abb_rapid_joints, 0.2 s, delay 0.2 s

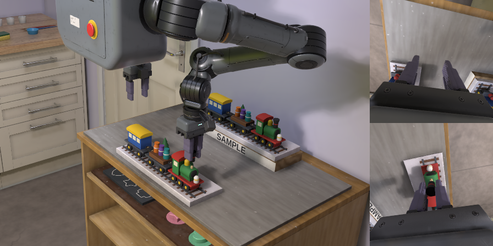R joints 76 27 -124 140 -72 -39 111, 169 -154 155, 0 0 -100, -100 0 0, 21. L joints 88 66 -125 131 -62 -24 60, 277 301 165, 0 0 -100, 100 1 0, 52. Torso joints 762. Base. Camera -677 -1137 871, 58 70 -43, 78 -62 4
T_ROB_R: MoveAbsJ [76.0,27.0,-124.3,140.4,-72.0,-38.9,111.0], vmax, fine, tool0;
T_ROB_R: g_MoveTo 20.9;
T_ROB_L: MoveAbsJ [88.2,65.6,-124.9,131.5,-61.6,-23.9,60.4], vmax, fine, tool0;
T_ROB_L: g_MoveTo 52.4;
Set_torso [762.3];
Set_base [0.0,0.0,0.0];

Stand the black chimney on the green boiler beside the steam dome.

T_ROB_R: MoveAbsJ [74.0,27.5,-125.0,137.8,-70.0,-40.4,107.5], vmax, fine, tool0;
T_ROB_R: g_MoveTo 14.9;
Set_base [-0.1,0.0,0.0];
